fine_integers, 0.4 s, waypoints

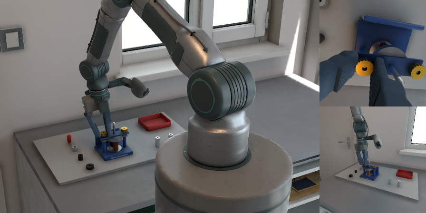R 608 69 106, -1 -14 -99, -12 -98 14, 22. Base. Camera -915 680 977, 80 -43 -43, -47 -88 1
60819,6947,10584,29988,-1855,-68,2201,0,0,0

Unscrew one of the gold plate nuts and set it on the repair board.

61112,6930,10544,29840,2725,200,1319,19,7,2
